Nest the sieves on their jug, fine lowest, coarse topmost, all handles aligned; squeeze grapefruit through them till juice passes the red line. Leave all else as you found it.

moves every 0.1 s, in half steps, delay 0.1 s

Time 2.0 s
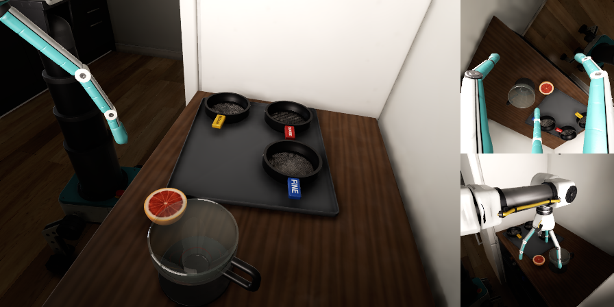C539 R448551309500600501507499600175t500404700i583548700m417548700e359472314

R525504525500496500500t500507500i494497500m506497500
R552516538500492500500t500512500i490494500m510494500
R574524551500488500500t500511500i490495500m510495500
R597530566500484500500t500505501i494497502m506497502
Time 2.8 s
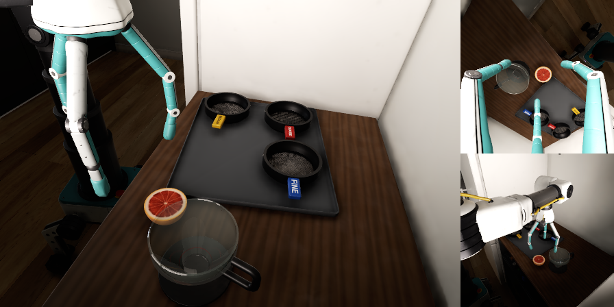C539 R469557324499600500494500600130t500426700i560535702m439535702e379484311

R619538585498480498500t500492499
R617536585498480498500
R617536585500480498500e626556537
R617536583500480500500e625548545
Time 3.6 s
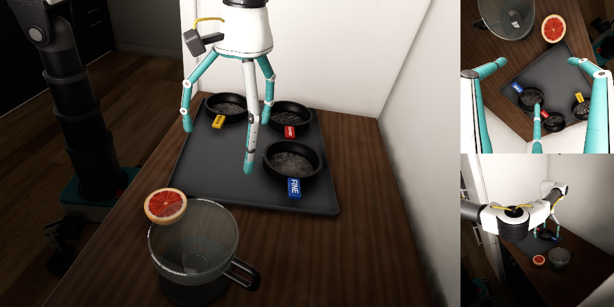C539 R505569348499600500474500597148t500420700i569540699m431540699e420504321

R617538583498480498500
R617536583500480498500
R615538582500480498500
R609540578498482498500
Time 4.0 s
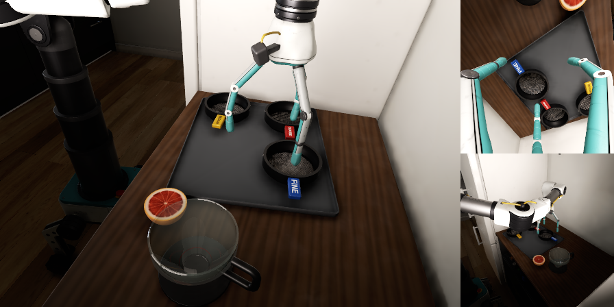C539 R524576360500600500464500593148t500420700i569540699m430540699e439508334

R598546572498482498500
R572554553
R544564534498492498500
R518564516
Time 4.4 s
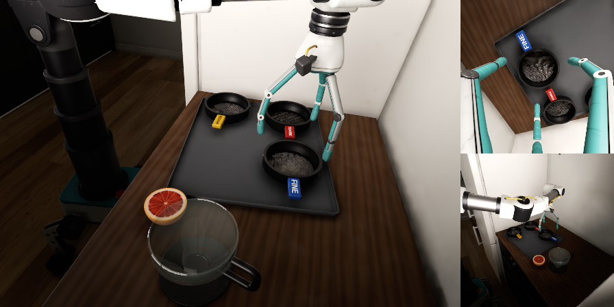C539 R541584372499600500454500589148t500420700i569540699m430540699e454510349

R505554507500498498500
R500534504
R498516502
hold
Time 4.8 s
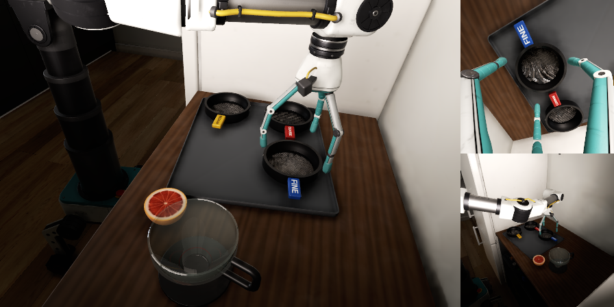C539 R543593373500600500453500588148t500420700i569540699m430540699e456514353

hold
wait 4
R496494503
hold
R496494503
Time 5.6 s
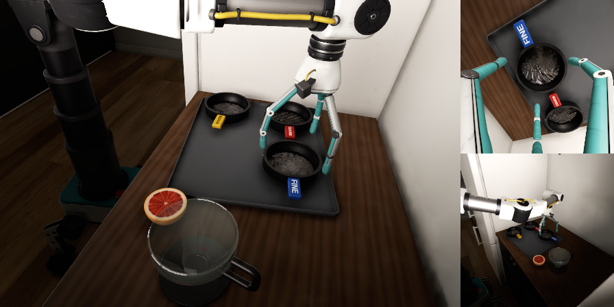C539 R543593373500600500453500588148t500420700i569540699m430540699e456514353

hold
hold
R496506502
R494518499
R492534497
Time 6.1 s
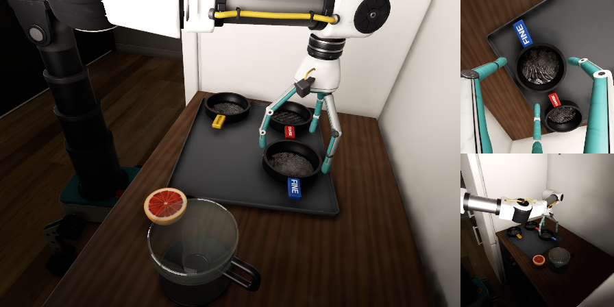C539 R543593374500600500453500588148t500420700i569540699m430540699e455514353

R492544497
R492542497500498500500
R494536497
R494522499
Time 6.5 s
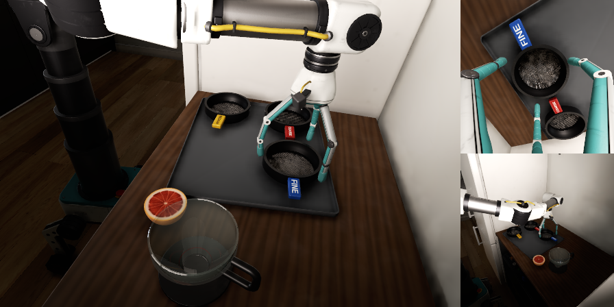C539 R542599373500600500453500588148t500420700i570540699m430540699e455517353

hold
hold
Rt500502500i497498500m503499500
R498498502t500508500i492496500m508496500
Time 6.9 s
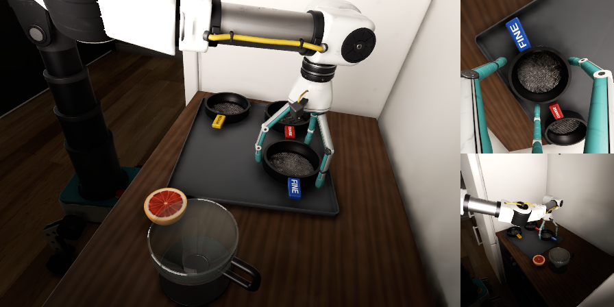C539 R542602373500600500453500588148t500420700i570540699m430540699e454518354

Rt500511500i489494500m511494500
Rt500511500i500500501m510494500
Rt500501500i497498501m502499501
Rt500507501i485491502m510493502
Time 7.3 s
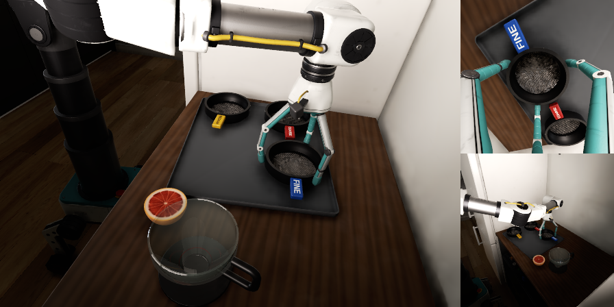C539 R542603372500600500453500588129t500430699i564537700m441535699e454518354

Rt500516501i474485500m522486501
Rt500520501i472483500m527485500
Rt500520501i473484500
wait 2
R498484502500498502500m527487500
R498468502500496502500
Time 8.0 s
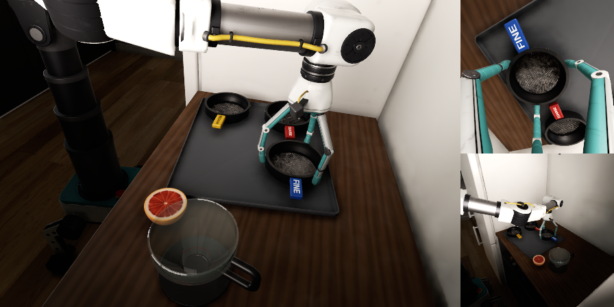C539 R542603373500600500453500588125t500431700i561535700m441533700e454518354

R496440500500488500500
R489420493498482500500
R470412466498468500500
R449416439500456500500
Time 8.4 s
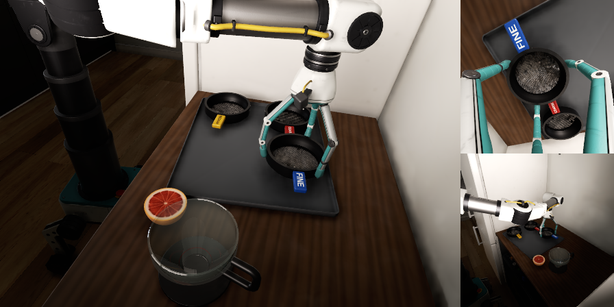C539 R541596372500600500448500586125t500431700i561535700m441534700e454515352

R430424415500446500500
R417432401500442502500
R414434397500440502500
R414438397500440502500i473483500
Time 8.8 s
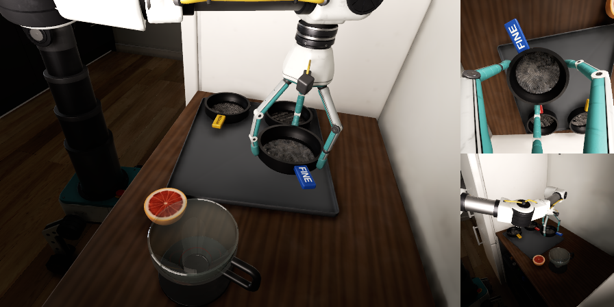C539 R534585363500600499431501572125t500431700i561535700m441534700e445510339

R421444406502444500500
R431450419500450500500
R447462439500462502500
R463472459500474502500
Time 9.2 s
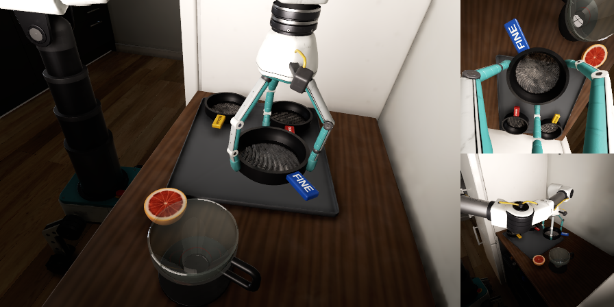C539 R520575345500600500410501544125t500431700i561535700m441534700e432505328

R476482479500486502500
R487490490
hold
R498496502
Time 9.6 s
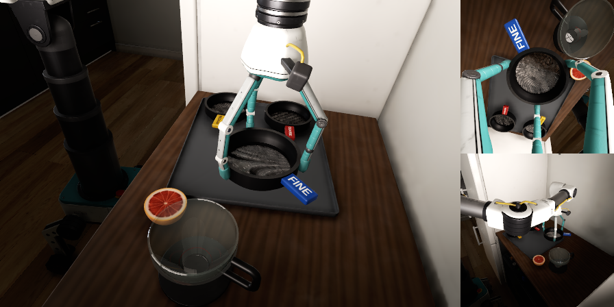C539 R515572339500600500406500533125t500431700i561535700m441534700e427503324

hold
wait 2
R491498493500496500500
R480500481500490500500
R464502461500482498500
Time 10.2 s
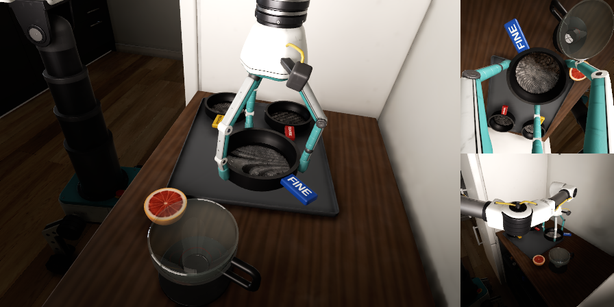C539 R515572339499600500405500532125t500431700i561535700m441534700e427503324

R450504444500474498500i473482500m527488499
R442504433500468498500
R436506426500466500500
R435506424500464500500
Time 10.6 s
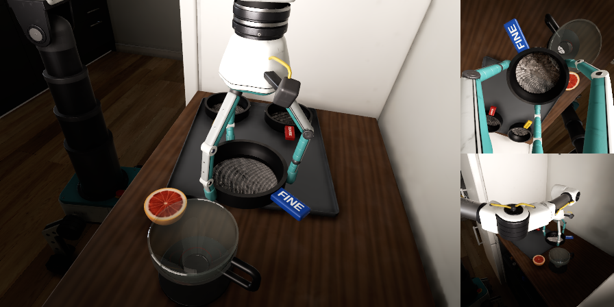C539 R509573332500600500402500521125t500431700i562535700m442534700e420502320

R435508424500464500500
R435506424500466500500
R436506428500468500500i471484500m525486500
R447504441500474500500
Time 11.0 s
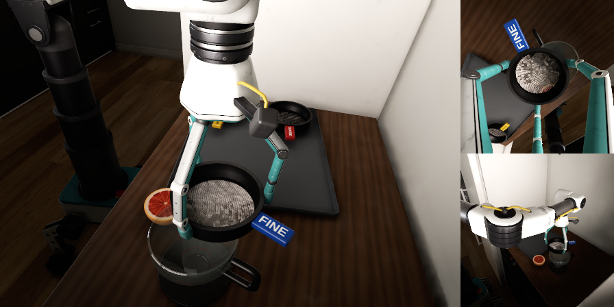C539 R498575318500600500400500500125t500431700i562534700m442534700e409500316

R461502457500480500500
R477500477500488500500
hold
hold
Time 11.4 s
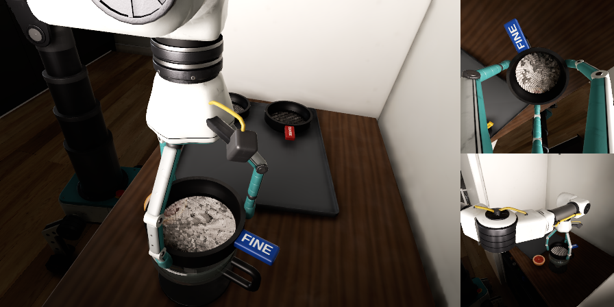C539 R492576311500600500401500489125t500431700i561535700m442534700e402497314

hold
R498496502
hold
R498498502
R498500502
R498504502
R498508502
